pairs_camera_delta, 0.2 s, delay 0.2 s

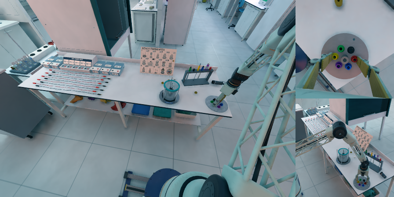R 685 35 1053, 0 63 78, 81 -46 37, 106. Base. Camera 865, 0 -63 -78

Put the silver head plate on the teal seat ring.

position x=-2 y=-11 z=-12 rotation rx=-0.1 ry=+0.6 rz=+0.8 grip=-17 | base forward=+0 left=+0 turn_left=+0.0
